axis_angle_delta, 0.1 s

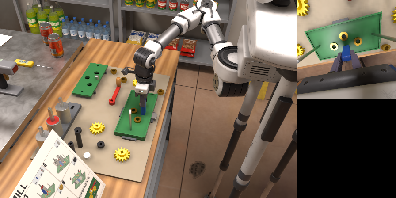R 560 -24 102, 0 0 -100, 1 -100 0, 25. Base. Camera 372 836 938, 14 -72 -68, -98 -22 3

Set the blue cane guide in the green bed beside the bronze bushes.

position: 0.0 0.0 -0.1; rotation: -0.01 0.03 -1.00 0.5; gripper: 3.5
base: 0.0 0.0 0.0
